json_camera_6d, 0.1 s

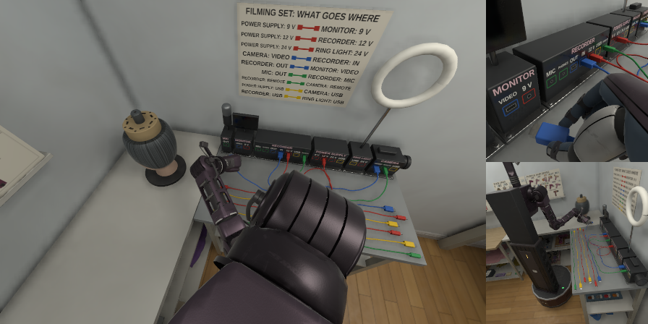R -46 -12 776, -9 -3 100, 99 -14 8, 7, tips 13 26 105, 13 54 105, 6 37 53, -8 36 47, -18 35 43. Base. Head -59 52. Camera 697, 0 -61 -79
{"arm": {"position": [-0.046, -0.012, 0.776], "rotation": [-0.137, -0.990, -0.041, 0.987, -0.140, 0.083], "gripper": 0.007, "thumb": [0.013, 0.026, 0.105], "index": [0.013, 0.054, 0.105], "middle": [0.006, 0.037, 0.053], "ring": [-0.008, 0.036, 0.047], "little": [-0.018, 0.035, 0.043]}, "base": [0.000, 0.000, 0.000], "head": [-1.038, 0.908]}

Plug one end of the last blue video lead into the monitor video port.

{"arm": {"position": [-0.038, -0.023, 0.792], "rotation": [-0.007, -0.999, -0.033, 1.000, -0.006, -0.028], "gripper": 0.000, "thumb": [0.014, 0.039, 0.101], "index": [0.015, 0.042, 0.102], "middle": [0.006, 0.037, 0.053], "ring": [-0.008, 0.036, 0.047], "little": [-0.018, 0.035, 0.044]}, "base": [0.000, 0.000, 0.000], "head": [-1.037, 0.908]}
